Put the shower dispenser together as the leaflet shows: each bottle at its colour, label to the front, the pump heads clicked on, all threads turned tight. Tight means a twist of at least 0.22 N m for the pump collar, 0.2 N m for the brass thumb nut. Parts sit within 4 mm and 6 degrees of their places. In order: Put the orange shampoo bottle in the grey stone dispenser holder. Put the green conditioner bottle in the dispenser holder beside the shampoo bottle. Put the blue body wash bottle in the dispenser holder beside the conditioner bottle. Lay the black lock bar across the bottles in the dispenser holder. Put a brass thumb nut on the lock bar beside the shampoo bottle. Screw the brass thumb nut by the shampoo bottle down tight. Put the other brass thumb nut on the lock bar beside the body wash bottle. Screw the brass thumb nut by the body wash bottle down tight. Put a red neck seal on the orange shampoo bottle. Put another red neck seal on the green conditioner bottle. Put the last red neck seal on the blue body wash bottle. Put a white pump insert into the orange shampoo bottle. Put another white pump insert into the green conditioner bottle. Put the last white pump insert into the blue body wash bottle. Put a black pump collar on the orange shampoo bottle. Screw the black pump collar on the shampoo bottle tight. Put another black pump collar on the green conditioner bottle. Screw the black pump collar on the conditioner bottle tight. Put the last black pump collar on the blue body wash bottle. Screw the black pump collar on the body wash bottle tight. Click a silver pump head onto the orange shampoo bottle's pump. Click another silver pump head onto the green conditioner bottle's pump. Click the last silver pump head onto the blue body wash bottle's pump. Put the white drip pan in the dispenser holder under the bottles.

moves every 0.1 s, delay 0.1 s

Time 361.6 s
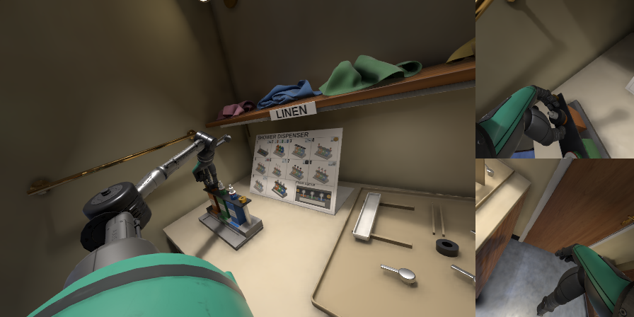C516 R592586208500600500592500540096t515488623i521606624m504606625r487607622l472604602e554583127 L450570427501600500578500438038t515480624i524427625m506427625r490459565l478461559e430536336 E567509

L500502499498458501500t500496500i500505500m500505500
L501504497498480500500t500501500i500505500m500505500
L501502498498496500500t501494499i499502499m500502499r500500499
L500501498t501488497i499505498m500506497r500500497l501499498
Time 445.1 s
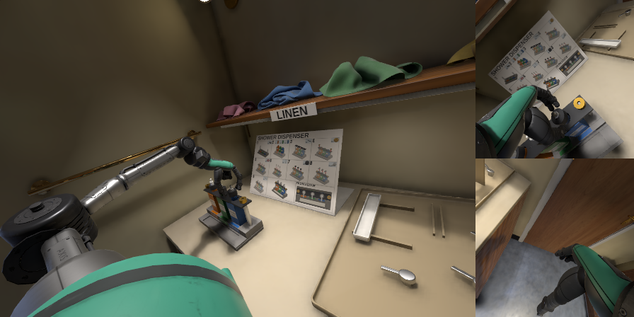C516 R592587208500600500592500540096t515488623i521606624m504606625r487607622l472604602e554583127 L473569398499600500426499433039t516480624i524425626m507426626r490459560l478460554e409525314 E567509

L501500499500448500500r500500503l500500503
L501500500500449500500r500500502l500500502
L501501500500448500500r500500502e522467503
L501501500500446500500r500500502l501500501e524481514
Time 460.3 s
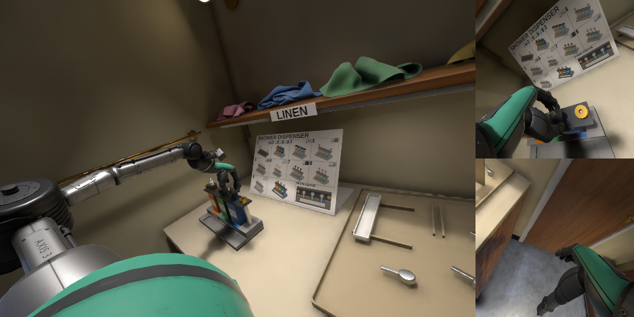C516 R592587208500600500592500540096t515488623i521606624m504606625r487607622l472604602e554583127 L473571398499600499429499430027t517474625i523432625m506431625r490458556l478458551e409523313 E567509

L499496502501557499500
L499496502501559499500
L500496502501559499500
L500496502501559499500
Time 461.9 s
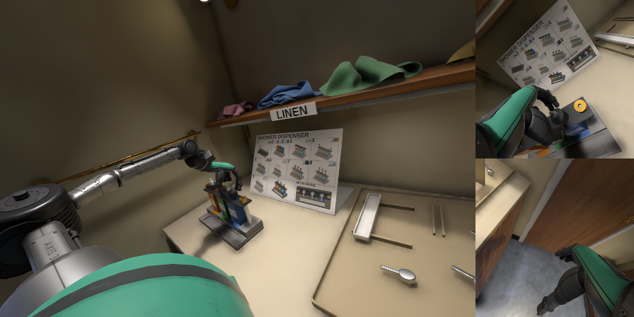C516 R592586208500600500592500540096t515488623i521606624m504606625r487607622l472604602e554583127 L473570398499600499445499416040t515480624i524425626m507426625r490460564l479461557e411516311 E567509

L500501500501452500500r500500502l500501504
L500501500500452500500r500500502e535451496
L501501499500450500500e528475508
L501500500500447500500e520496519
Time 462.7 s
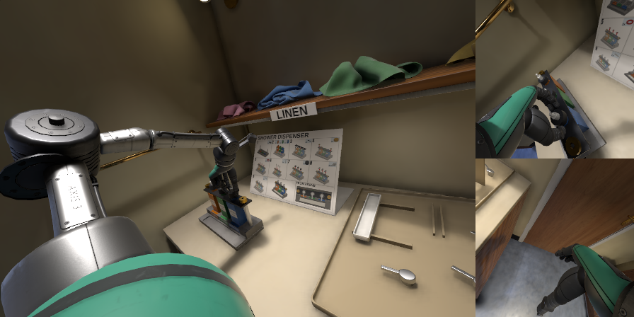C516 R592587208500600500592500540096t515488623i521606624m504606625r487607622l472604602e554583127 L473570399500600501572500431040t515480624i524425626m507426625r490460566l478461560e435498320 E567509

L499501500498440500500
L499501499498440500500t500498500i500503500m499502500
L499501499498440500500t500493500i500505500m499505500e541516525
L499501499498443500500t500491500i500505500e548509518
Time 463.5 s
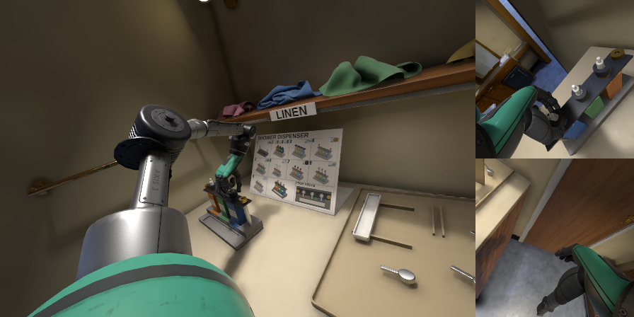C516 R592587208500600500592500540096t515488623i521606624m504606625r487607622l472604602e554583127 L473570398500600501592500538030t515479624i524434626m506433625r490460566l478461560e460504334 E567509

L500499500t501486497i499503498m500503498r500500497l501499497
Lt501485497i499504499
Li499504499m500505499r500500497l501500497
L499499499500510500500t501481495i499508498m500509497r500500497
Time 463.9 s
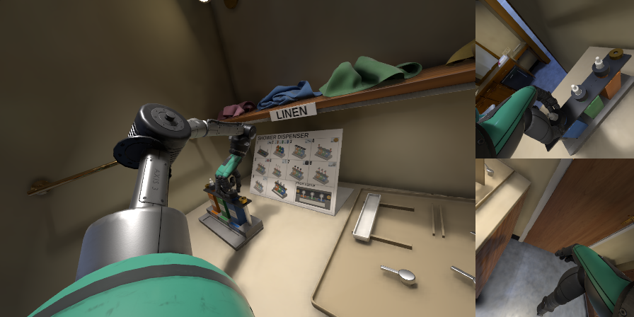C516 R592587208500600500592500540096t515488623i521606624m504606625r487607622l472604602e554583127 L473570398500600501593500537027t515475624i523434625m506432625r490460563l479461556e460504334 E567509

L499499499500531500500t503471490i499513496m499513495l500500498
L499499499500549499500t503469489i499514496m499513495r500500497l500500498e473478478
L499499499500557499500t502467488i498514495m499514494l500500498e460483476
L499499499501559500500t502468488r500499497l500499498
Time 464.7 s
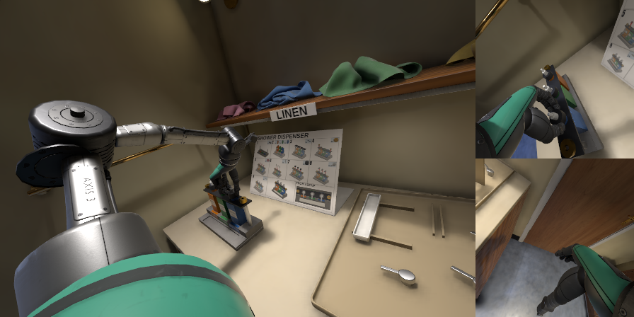C516 R592587208500600500592500540096t515488623i521606624m504606625r487607622l472604602e554583127 L473571398500600500554500416025t517474624i523434625m506434624r490459557l478459552e431497317 E567509

L499498499501558499500t499477493i499510497m500509497r500499499l500499499
L499498500501551500500t500470489i498515495m499514495r500499499
L499498500501535500500t500468488m499515494e472525492
L499497500501521499500t500465486i497519494m499518493e480523497
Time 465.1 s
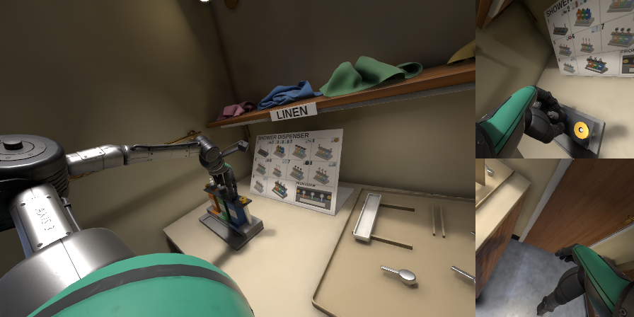C516 R592587208500600500592500540096t515488623i521606624m504606625r487607622l472604602e554583127 L474571398499600500489500401025t517474624i524434625m506433625r490457556l478458551e417505310 E567509

L499497500501515499500
L499497501501515499500
L499497500500515500500
L499497500500514500500
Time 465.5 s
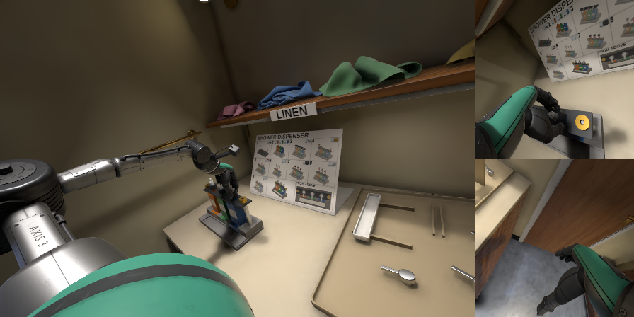C516 R592587208500600500592500540096t515488623i521606624m504606625r487607622l472604602e554583127 L474571398500600500469500405025t516474624i523434625m505434625r490457556l478458551e412511310 E567509

L499497501500514500500
L499497501500514499500
L499497500500515499500
L499496500501515500500
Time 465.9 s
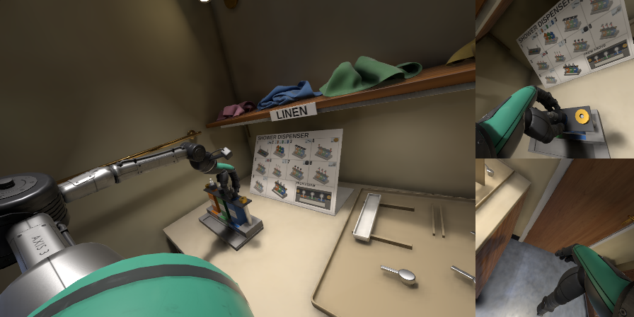C516 R592587208500600500592500540096t515488623i521606624m504606625r487607622l472604602e554583127 L474571398500600500448500415025t515474624i523435625m505434625r490457556l478458551e410517310 E567509

L499496500501514500500
L499496501500514500500
L499496501500514499500
L499496501500515499500
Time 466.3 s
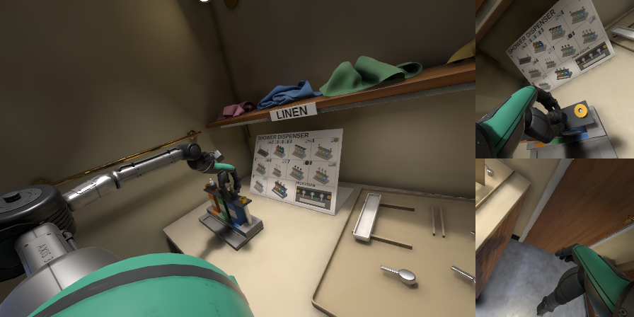C516 R592587208500600500592500540096t515488623i521606624m504606625r487607622l472604602e554583127 L473571398500600500434500425025t515474624i523435625m505434625r490457556l478458551e408522312 E567509

L499496501501515500500
L499496501501514500500t500465486
L499495501500514500500
L499495501500514499500
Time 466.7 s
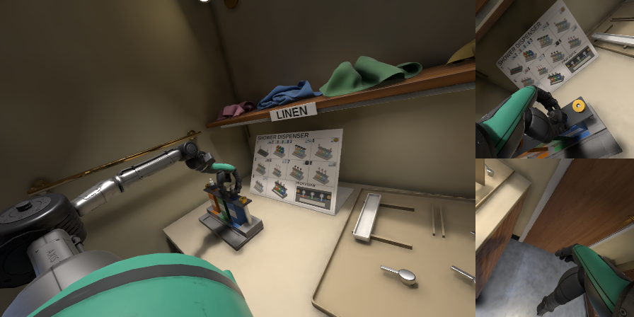C516 R592587208500600500592500540096t515488623i521606624m504606625r487607622l472604602e554583127 L473572398499600500420500440025t516474624i523435625m505434625r490457556l478458551e408527315 E567509

L499495501500515499500
L499495501501513499500
L499495501501509500500
L499495501500506500500t498465486
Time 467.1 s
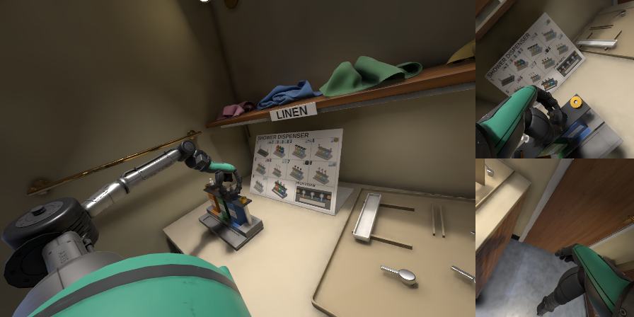C516 R592587208500600500592500540096t515488623i521606624m504606625r487607622l472604602e554583127 L473572398500600500411500454025t517474624i523434625m505434625r490457556l478458551e409531317 E567509

L500499499500500500500
hold
hold
hold
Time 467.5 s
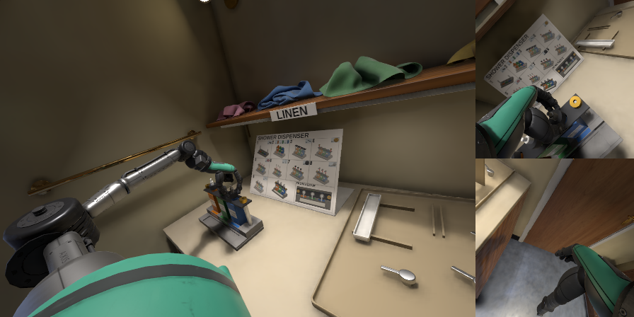C516 R592587208500600500592500540096t515488623i521606624m504606625r487607622l472604602e554583127 L474572398500600500411500454025t516474624i523435625m505434625r490457556l478458551e409531317 E567509

hold
L499499500500501500500t497465486m501517492
L499499500500505500500
L499498500500510500500
L499498500500513500500
L500498500500512500500
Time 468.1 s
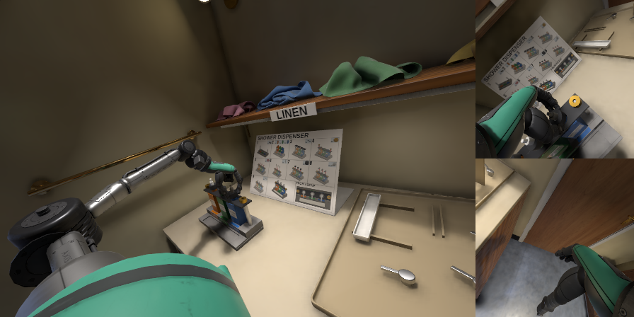C516 R592587208500600500592500540096t515488623i521606624m504606625r487607622l472604602e554583127 L473572398500600500407500464025t515474624i523435625m506434625r490457556l478458551e411532319 E567509

L500498500500508500500
hold
hold
Lt498473491i499514496m500513495
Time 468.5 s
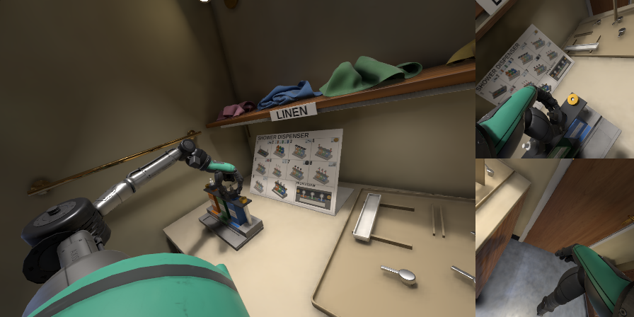C516 R592587208500600500592500540096t515488623i521606624m504606625r487607622l472604602e554583127 L474572398500600500405500469026t517475625i523434626m507434625r490457556l478458551e412533320 E567509

Lt498491498i500505499m500505499
Lt500501500i500499500m500499500
Lt499501500i499499500
Lt499501500i499498500m500498500
Lt499502500i500498500m500498500
Lt499505499i500495499m500495499r500501502l500501501
Lt499505499i501494499m500494499r500503503
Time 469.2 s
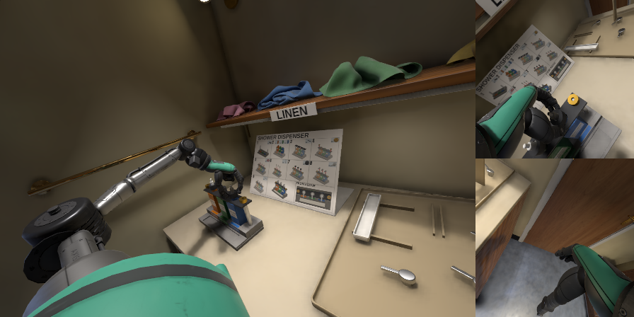C516 R592587208500600500592500540096t515488623i521606624m504606625r487607622l472604602e554583127 L474571398500600500405500470032t516478625i523431626m507431626r490457556l478458551e412533321 E567509

Lt499503500i501496500m500496500r500502506l501502505
Lt499500500r500501504l501501504
Lr500500503
Lr500500502l501501503
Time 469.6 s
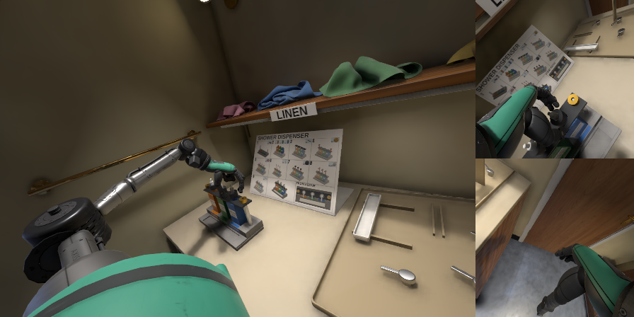C516 R592587208500600500592500540096t515488623i521606624m504606625r487607622l472604602e554583127 L474571398500600500405500470040t515481624i524426626m507426625r490460562l478460555e412533321 E567509

Lt500499500r500500502
Lr500500502l500501503
Lr500500502
Lr500500502
L500494499t500498500i500502500m500501500l500499501
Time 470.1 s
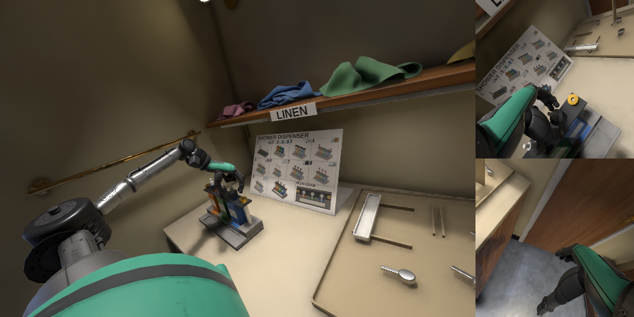C516 R592587208500600500592500540096t515488623i521606624m504606625r487607622l472604602e554583127 L474571398500600500405500470039t515480624i524426626m507426625r490460565l478462559e412533321 E567509

L501485498t500493499i500504499m500504499r500499500l500499500
L508483492500499500500t500498500i500502500m500501500r500500501
L520488482500497500500t500501500i500499500m500501500l501500500
L532498472500496500500i500499500
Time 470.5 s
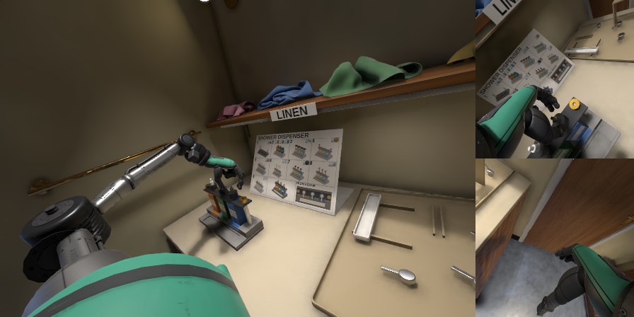C516 R592587208500600500592500540096t515488623i521606624m504606625r487607622l472604602e554583127 L477566395500600500405500468034t515477624i524428625m507428625r490460566l479461559e411532320 E567509

L541506464500495500500
L545512459500493500500
L547515457500492500500
L548516457500491500500
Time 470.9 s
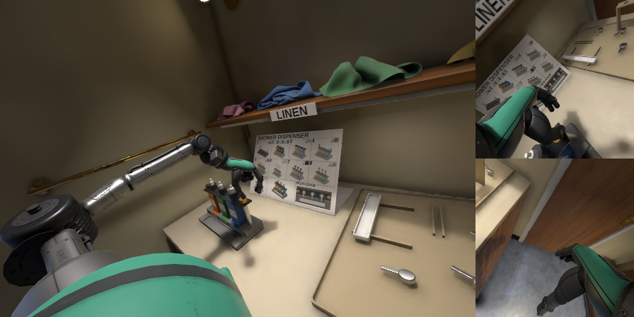C516 R592587208500600500592500540096t515488623i521606624m504606625r487607622l472604602e554583127 L495570379499600501408499460036t515479624i524428625m507428625r490460566l479461559e410527316 E567509

L548516458500491499500
L547515458499490499500
L547515458499490499500
L548515458500490500500e525498525
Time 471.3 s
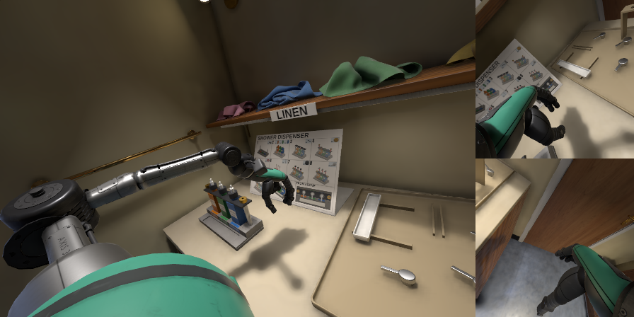C516 R592587208500600500592500540096t515488623i521606624m504606625r487607622l472604602e554583127 L514576362499600500414500448036t515479624i524428625m507428625r490460566l479461559e415522320 E567509

L548515458500490499500e529508531
L548515458500490499500e536521538
L547515459500490499500
L547514459500491499500
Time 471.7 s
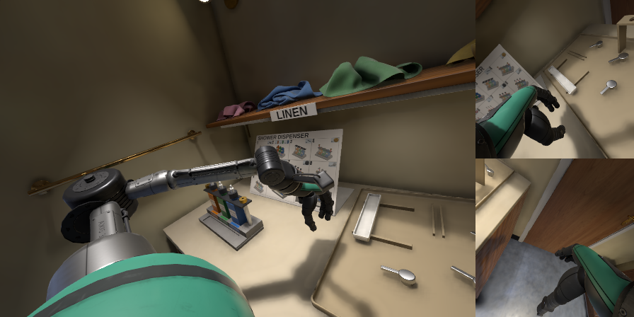C516 R592587208500600500592500540096t515488623i521606624m504606625r487607622l472604602e554583127 L534583345500600501422500438036t515479624i524428625m507428625r490460566l479461559e430529335 E567509

L547514459500491499500
L546515460500493500500
L544518462500494500500
L536519469
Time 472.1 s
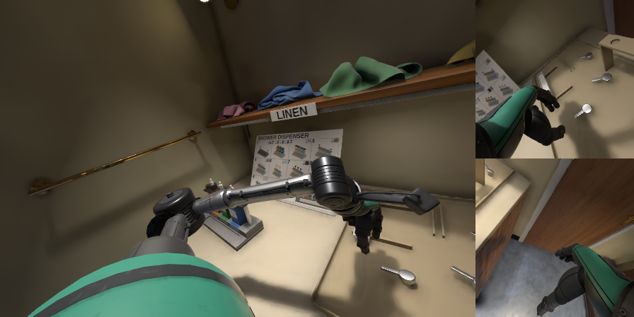C516 R592587208500600500592500540096t515488623i521606624m504606625r487607622l472604602e554583127 L555591327500600500429500429036t515479624i524428625m507428625r490460566l479461559e457557345 E567509

L523520479500499500500e534526497
L511515490
L503508497
hold
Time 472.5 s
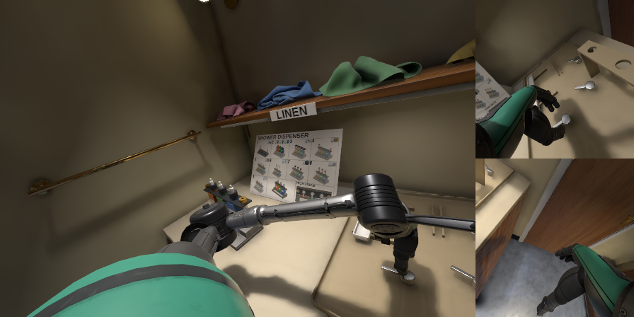C516 R592587208500600500592500540096t515488623i521606624m504606625r487607622l472604602e554583127 L559595323500600500430500429036t515479624i524428625m507428625r490460566l479461559e467564344 E567509

hold
hold
L501509499
L502519498
L502523498
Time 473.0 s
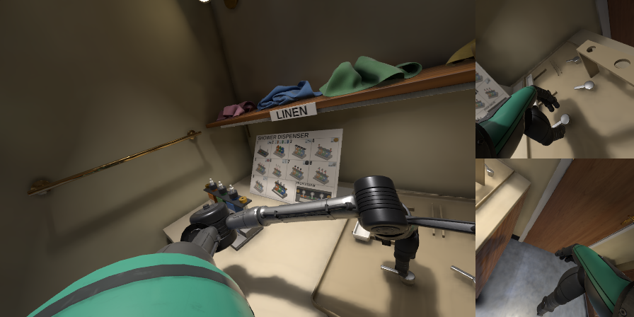C516 R592587208500600500592500540096t515488623i521606624m504606625r487607622l472604602e554583127 L559598323500600500430500429036t515479624i524428625m507428625r490460566l479461559e466565344 E567509

L501518499
L500510500
hold
hold
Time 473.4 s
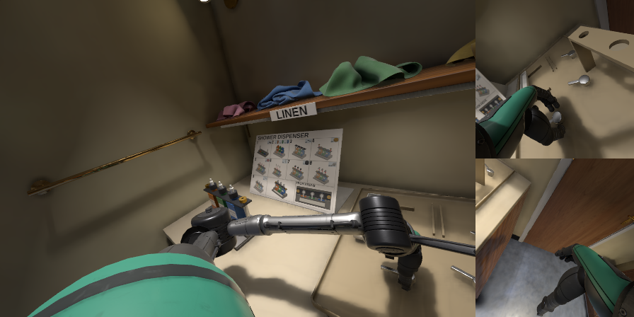C516 R592587208500600500592500540096t515488623i521606624m504606625r487607622l472604602e554583127 L560604323500600500429500429036t515479624i524428625m507428625r490460566l479461559e466567343 E567509

Lt500498500i500502500m500502500
L500500500t500492500i500508500m500508500
Lt500489500i500511500m500512500
Lt500489500i500510500m500510500
Lt500498499i500501499m500501499r500500499
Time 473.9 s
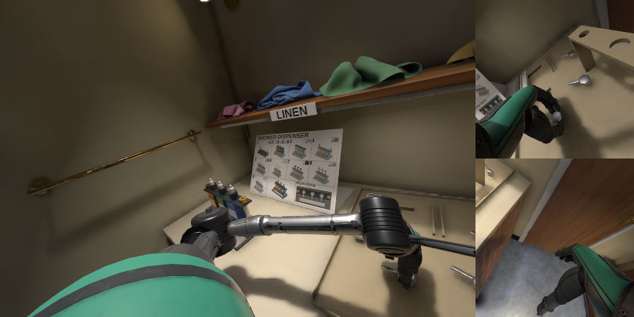C516 R592587208500600500592500540096t515488623i521606624m504606625r487607622l472604602e554583127 L560604323500600500429500429020t515472625i524437626m507437626r490460566l479461559e466567343 E567509

Lt501487496i499504498m499504497r500500498l500500498
Lt502477491i498508496m499509495r500500497
Lt502474490i498512496m499512495r500500497l500500497
Li498513496m500513495r500500497
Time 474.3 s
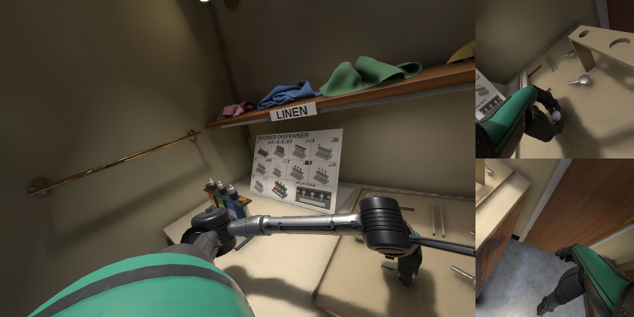C516 R592587208500600500592500540096t515488623i521606624m504606625r487607622l472604602e554583127 L560604323500600500429500429017t516469623i524436625m506437625r490460564l479461557e466567343 E567509

Lt501484495i498510497m500510496r500500497l501499498
Lr500500497l501499498
Lm499509496r500500497l500499498
Lr500500497l500500498
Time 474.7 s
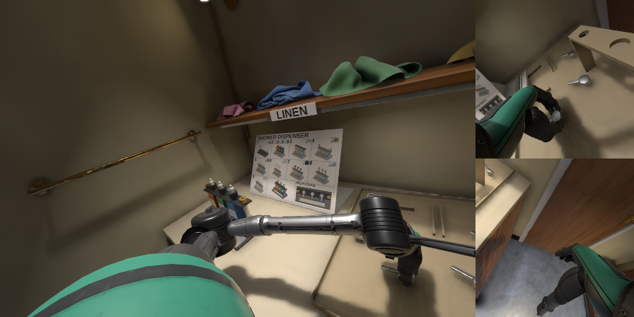C516 R592587208500600500592500540096t515488623i521606624m504606625r487607622l472604602e554583127 L560604323500600500429500429017t515469624i523437625m506437625r491460560l479460555e466567343 E567509

hold
L499493501500499500500m500508497r499499498l500499498
L498481502
L492468509500496500500
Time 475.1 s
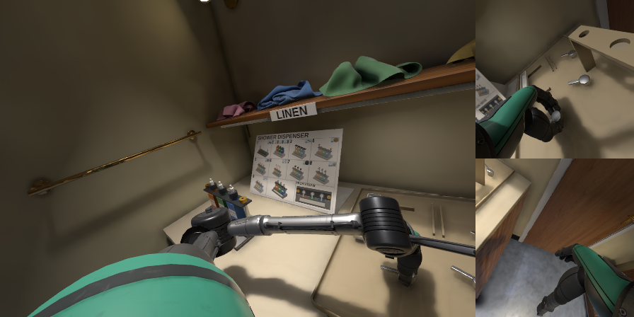C516 R592587208500600500592500540096t515488623i521606624m504606625r487607622l472604602e554583127 L559601323500600500430500429017t515469624i523437625m505437625r490459557l479459552e466566343 E567509

L484458520500493500500r500499499l500499499
L476455531500489500500
L471455537500487500500t501481493i499511497m500510496r500498499
L468459540500485500500t501478492i499512496m500511495
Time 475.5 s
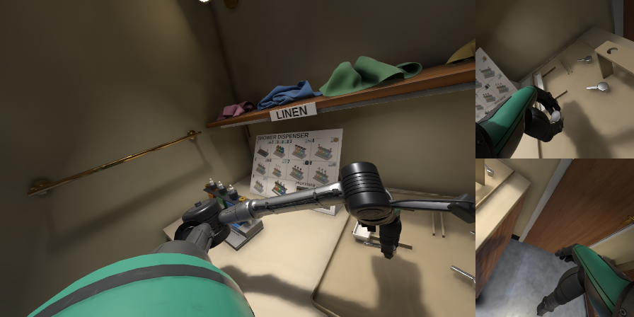C516 R592587208500600500592500540096t515488623i521606624m504606625r487607622l472604602e554583127 L553586332500600500439501421017t515469624i523437625m506437625r490459556l478458551e459557345 E567509

L467461541500484501500t501475491i498513496m500512495
L465464542500483501500
L462468542500482501500t502478492i498511496m500511495
L458473543500480500500t501484495i499509497m500508497
